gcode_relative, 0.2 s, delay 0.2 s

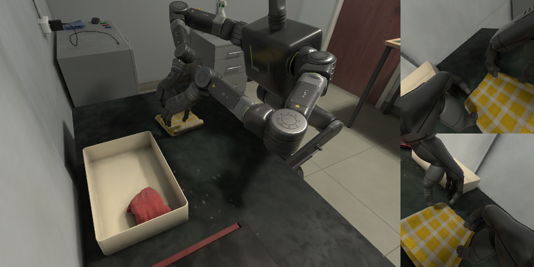R 503 -97 67, 7 21 -97, 93 35 15, 41, tips 15 19 124, 21 74 125, 4 75 125, -13 75 122, -27 77 109. L 526 11 69, -2 -18 -98, -94 33 -4, 41, tips 15 -19 124, 21 -75 125, 4 -75 125, -12 -75 122, -28 -77 109. Base. Camera 785 715 592, -36 -70 -62, -89 45 1

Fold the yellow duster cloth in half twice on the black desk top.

T1 G91 G1 X5.9 Y-0.3 Z0.6 A-0.2 B1.2 C-1.4 S40.4
T2 G91 G1 X0.0 Y0.0 Z0.0 A0.0 B0.0 C0.0 S41.2
